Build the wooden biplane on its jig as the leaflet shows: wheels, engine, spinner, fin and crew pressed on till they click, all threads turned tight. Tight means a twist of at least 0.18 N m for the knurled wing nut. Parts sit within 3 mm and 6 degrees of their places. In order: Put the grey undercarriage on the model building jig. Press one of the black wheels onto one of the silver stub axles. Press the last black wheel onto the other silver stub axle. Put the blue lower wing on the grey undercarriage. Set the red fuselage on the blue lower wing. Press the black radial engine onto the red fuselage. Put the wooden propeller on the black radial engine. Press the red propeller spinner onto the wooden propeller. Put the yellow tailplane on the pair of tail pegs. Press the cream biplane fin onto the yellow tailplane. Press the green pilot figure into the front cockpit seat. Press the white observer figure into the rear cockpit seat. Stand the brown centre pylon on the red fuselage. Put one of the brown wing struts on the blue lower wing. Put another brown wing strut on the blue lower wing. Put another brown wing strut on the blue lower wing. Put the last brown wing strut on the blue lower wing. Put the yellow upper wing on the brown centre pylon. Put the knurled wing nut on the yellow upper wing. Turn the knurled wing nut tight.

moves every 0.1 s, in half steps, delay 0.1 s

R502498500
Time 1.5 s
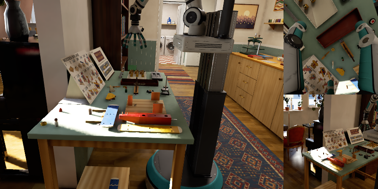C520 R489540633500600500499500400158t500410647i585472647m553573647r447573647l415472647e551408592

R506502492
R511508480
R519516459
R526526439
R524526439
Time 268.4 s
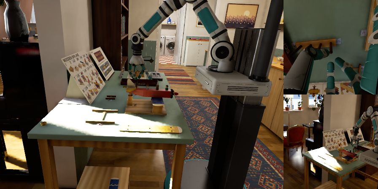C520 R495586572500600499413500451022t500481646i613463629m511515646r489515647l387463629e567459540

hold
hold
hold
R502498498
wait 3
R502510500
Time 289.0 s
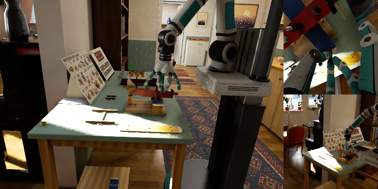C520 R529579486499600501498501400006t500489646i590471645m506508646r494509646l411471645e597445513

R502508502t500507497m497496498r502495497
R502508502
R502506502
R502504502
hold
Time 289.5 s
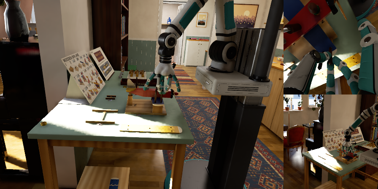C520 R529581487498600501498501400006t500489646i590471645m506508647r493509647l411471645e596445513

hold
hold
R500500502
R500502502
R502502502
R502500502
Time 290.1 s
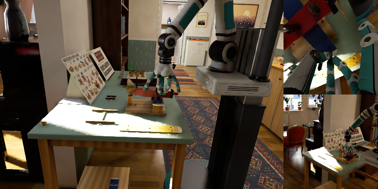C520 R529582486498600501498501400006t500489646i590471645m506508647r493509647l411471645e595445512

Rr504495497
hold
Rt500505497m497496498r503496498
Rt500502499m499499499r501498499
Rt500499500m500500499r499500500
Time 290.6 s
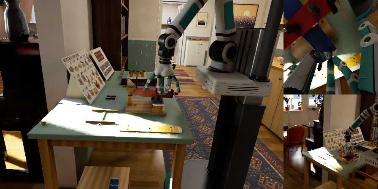C520 R529582486498600501498501400006t500489646i590471645m506509647r493509647l411471645e595445512

Rm500501500
Rt500499500m501501500r499501500
Rm501501500
Rt500497500m502502500r498503500
Rt500494500i508498496m504506500r497505500l492497496
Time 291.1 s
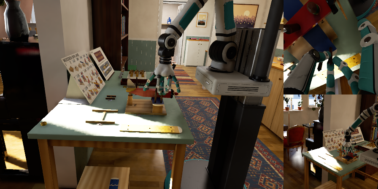C520 R529582486498600501498501400010t500487647i590471645m508510647r492510647l411471645e595445512

Ri515495491l487496492
Ri516495490r498503500l487496492
Ri514495490l488496491
Ri509497493l488496491
Ri506498495
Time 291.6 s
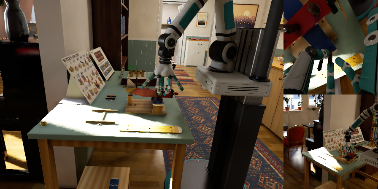C520 R529582486498600501498501400022t500481647i609465633m511515647r489515647l395466636e595445512

R502492502l495498495
R502482502
R502468502l498500498
R502458502l498500498
R502462502
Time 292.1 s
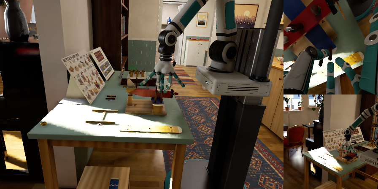C520 R529577486498600501498501400022t500481647i612464630m511516647r489515647l391464632e598445514

R502474502
R500488500l498499498
hold
R500498502
Rl496499496
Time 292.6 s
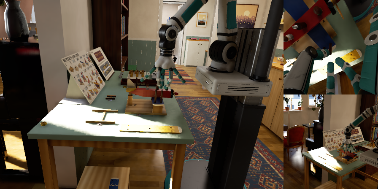C520 R529573486498600501498501400022t500481647i612464630m511516647r489515647l392465634e602444515

hold
Rl497499498
R500494508
R497486520500504500500l496499496
R488476544500510500500l496499497
R478468573498514500500
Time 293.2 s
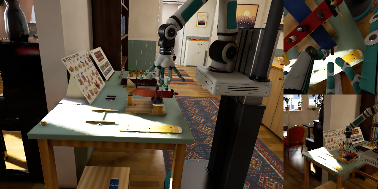C520 R528571489498600501496501400022t500481647i612464630m511516647r489515647l389464631e603444516

R473468595498518500500
R470478607500522500500
R466490613502526500500l499499499
R464496617502526500500
R466500617500524500500
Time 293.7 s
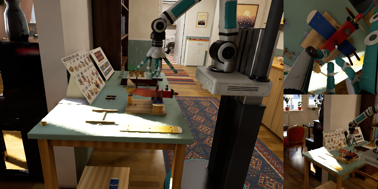C520 R520565516499600500476500403022t500481647i612464630m511516647r489515647l388464630e604444519

R466500617500524500500
R466500617502526500500
R466502617502526500500
R466508617502524500500
R466516617502524500500
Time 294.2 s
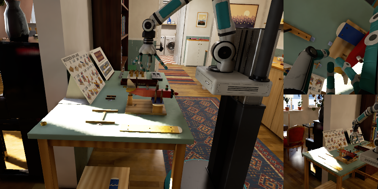C520 R510565547499600499455499411022t500481647i612464630m511516647r489515647l387463629e593446525

R466524613502524500500
R466534611502524500500
R468542607502522500500
R470548605502522500500
R473548593502520500500
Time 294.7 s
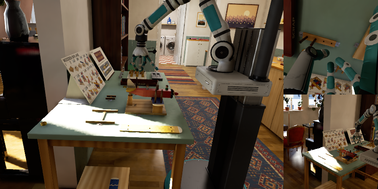C520 R500574577500600500436500423022t500481647i612464630m511516647r489515647l387463629e577453538

R478546573500516500500
R488542548502510502500
R495538524502506502500
R498526506
R500512500
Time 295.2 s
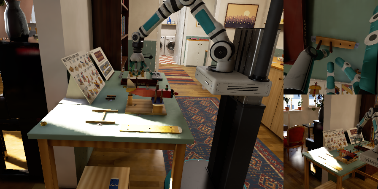C520 R495586592500600499428500430022t500481647i612464630m511516647r489515647l387463629e566462549

R502502498
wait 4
R502498498
hold
R502498498
hold
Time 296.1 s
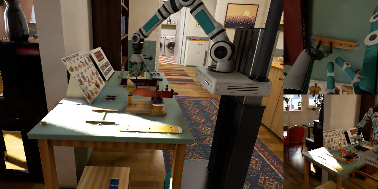C520 R495587592500600500428500430022t500481647i612464630m511516647r489515647l387463629e565463549

hold
R502508500
R502520500
R502536500
R504544500
R504536500
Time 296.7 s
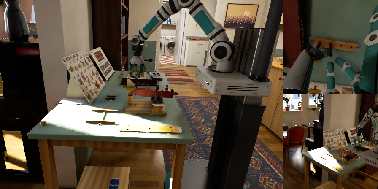C520 R495591592500600500428500430022t500481647i612464630m511516647r489515647l387463629e563465550

R502522500
hold
hold
R502498498t500502500m498498500r502498500
Rt500505500m496495500r504495500
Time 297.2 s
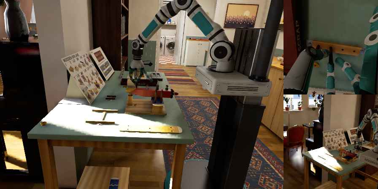C520 R495597592500600500428500430022t500481647i612464630m511516647r489515647l387463629e561467552

Rt500505500
R502498500t500506499m496495499r504495499
Rt500505500m496495499r504495499
Rt500505500m497495500r504495500
Rt500501500m499498500r501499500
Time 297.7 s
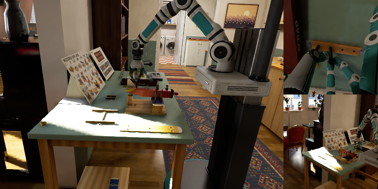C520 R495597592500600500428500430008t500488647i612464630m507510647r493510647l387463629e561467552

Rt500504497m498497497r503497497l501501501
Rt500507495i496501503m496495495r504495495l504502504
Ri493502506l507502506
hold
Ri494502505l506502505
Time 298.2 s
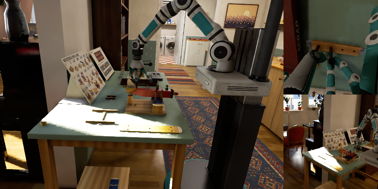C520 R495597592500600500428500430006t500489646i609465633m507509646r494509647l390465632e561467552

Ri494502505l506502505
R502492500i494502505l506502505
R502486500
R502476500
R502470500
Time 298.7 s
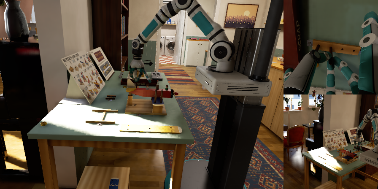C520 R495596592500600500428500430006t500489646i600467640m507509646r494509647l399467639e562467551

R502470500
R502476498
R502484500
hold
R502498500
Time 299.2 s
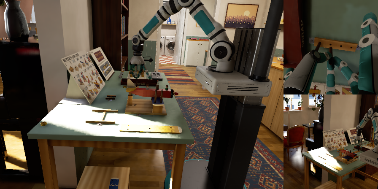C520 R495589592500600500428500430006t500489646i600468640m507509646r494509647l400467640e564464550

hold
R502498496
R508494486
R515488469
R528480441
R541474417
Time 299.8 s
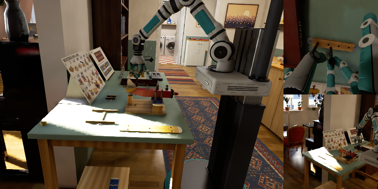C520 R497589589500600500428500430006t500489646i600468640m507509646r494509647l400467640e566462548

R549470402m496496498
R550468396
R550466394
R550466394
R550468396
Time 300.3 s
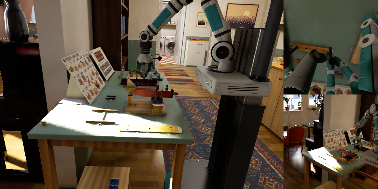C520 R509581563499600501428500430006t500489646i600468640m507509647r493509647l400467640e580451533

R549470400
R541480417
R530492437
R517508463
R508520486
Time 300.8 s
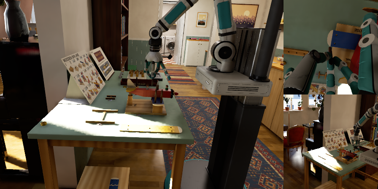C520 R521575539499600501428500430006t500489646i600468640m506509647r493509647l400467640e596445523

R504518498
R502506500
hold
hold
hold
hold
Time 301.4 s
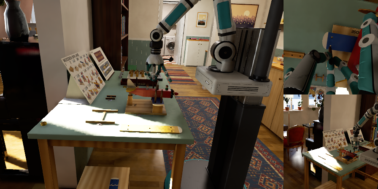C520 R522578536500600500428500430006t500489646i600468640m506509647r493509647l400467640e595445523

R502500504
hold
hold
hold
R500504502496500500500
R500508502492500500500
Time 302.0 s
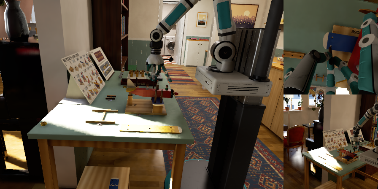C520 R522578537500600500428499430006t500489646i600468640m506509647r493509647l400467640e594445523

R500508504494500500500
R500508502
R502508500
R502508500
hold
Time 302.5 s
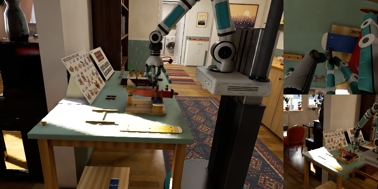C520 R522581537500600496428497430006t500489646i600468640m506509647r493509647l400467640e592446524

hold
hold
R502502502m496495496
R502506502
hold
hold
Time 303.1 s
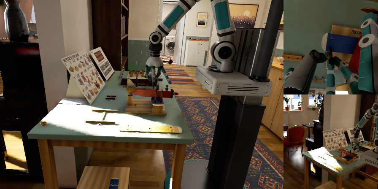C520 R522582537500600496428497430006t500489646i600468640m506509647r493509647l400467640e591446525

hold
Rt500504498m497497498r503496498
Rt500501499m499499499r501499499
Rt500499500m500501500r500501500
hold
Rt500499500m500501500r499501500
Rm501501500
Rt500497500m502502500r498502500
Rt500494500i504499497m504505500r497505500l496499497
Ri507498495l494498495
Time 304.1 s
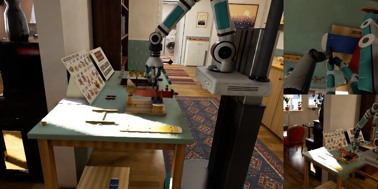C520 R522582537500600496428497430011t500487646i600468640m508511647r492511647l400467640e591446525

Ri510497492l491497492
Ri509497492l492497494
Rt500499500l493498494
Ri504499496
R502490502l497499497
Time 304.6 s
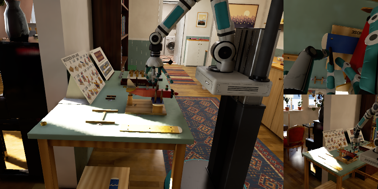C520 R522582537500600496428497430022t500482646i610464632m511515647r489515647l390464632e591446525

R502480502
R502468502i501499499
R502460502
R502462502
R502472502
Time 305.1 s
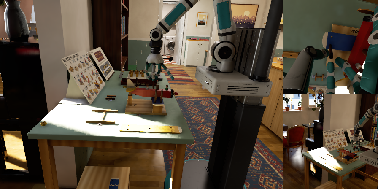C520 R522576537500600496428497430022t500481646i613463629m511516647r489515647l388463629e596445524

R500486502
hold
hold
hold
R498492514
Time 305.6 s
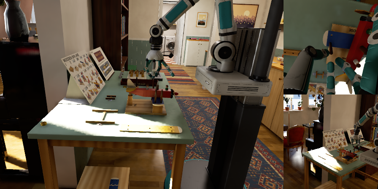C520 R522573537500600496428497430022t500481646i613463629m511516647r489515647l387463629e598444523

R491486530
R480482559
R469482583
R463488599502500500500
R462496607
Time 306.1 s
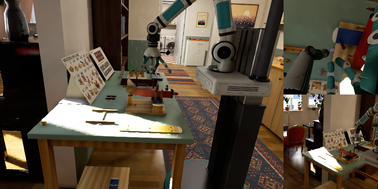C520 R517569549500600496428497430022t500481646i613463629m511516647r489515647l387463629e594445526

R460500609504500500500
R460502609
R460510609504500500500
R462522607
R463536601
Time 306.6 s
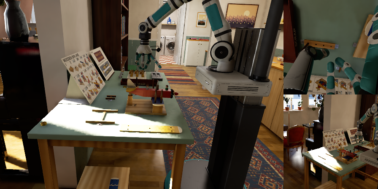C520 R505570578500600498428499430022t500481646i613463629m511516647r489515647l387463629e580452538

R467546593504500502500
R473550575
R480546555
R489540530
R496532510
